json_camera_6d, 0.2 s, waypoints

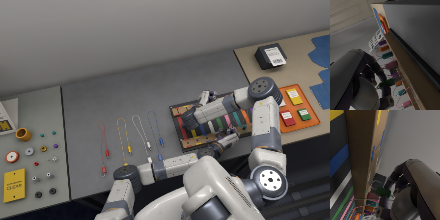R 255 -46 1224, 89 -2 45, -24 -87 44, 4, tips 17 32 106, 18 59 107, 7 44 67, -10 42 60, -22 41 54. L 288 84 1151, 10 -68 73, -100 -7 6, 2, tips 18 -34 107, 18 -57 108, 7 -44 66, -10 -42 59, -21 -40 53. Base. Camera 1936, 0 -45 -89
{"right": {"position": [0.255, -0.046, 1.224], "rotation": [-0.379, 0.498, 0.780, -0.238, -0.867, 0.437], "gripper": 0.004, "thumb": [0.017, 0.032, 0.106], "index": [0.018, 0.059, 0.107], "middle": [0.007, 0.044, 0.067], "ring": [-0.010, 0.042, 0.060], "little": [-0.022, 0.041, 0.054]}, "left": {"position": [0.288, 0.084, 1.151], "rotation": [-0.012, 0.734, 0.679, -0.995, -0.074, 0.061], "gripper": 0.002, "thumb": [0.018, -0.034, 0.107], "index": [0.018, -0.057, 0.108], "middle": [0.007, -0.044, 0.066], "ring": [-0.010, -0.042, 0.059], "little": [-0.021, -0.040, 0.053]}, "base": [0.000, 0.000, 0.000]}

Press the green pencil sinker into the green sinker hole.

{"right": {"position": [0.255, -0.045, 1.227], "rotation": [-0.379, 0.508, 0.773, -0.248, -0.861, 0.444], "gripper": 0.002, "thumb": [0.017, 0.033, 0.105], "index": [0.019, 0.057, 0.107], "middle": [0.007, 0.044, 0.065], "ring": [-0.010, 0.042, 0.059], "little": [-0.021, 0.041, 0.053]}, "left": {"position": [0.288, 0.089, 1.160], "rotation": [-0.005, 0.735, 0.678, -0.995, -0.071, 0.070], "gripper": 0.000, "thumb": [0.018, -0.037, 0.105], "index": [0.019, -0.054, 0.106], "middle": [0.007, -0.044, 0.067], "ring": [-0.010, -0.042, 0.058], "little": [-0.021, -0.040, 0.053]}, "base": [0.000, 0.000, 0.000]}
